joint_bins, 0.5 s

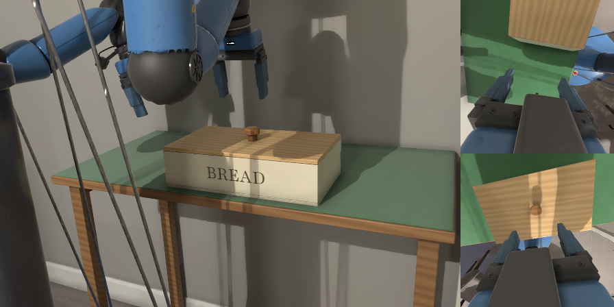R joints -8 -11 131 -2 -109 7, 382 -180 971, 20 0 -98, 0 -100 0, 80. L joints -15 -4 116 12 -100 -73, 418 78 929, 14 -25 -96, -99 0 -15, 94. Torso joints 760. Base. Camera -455 -566 1124, 85 43 -30, 44 -90 -6

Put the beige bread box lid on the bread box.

done
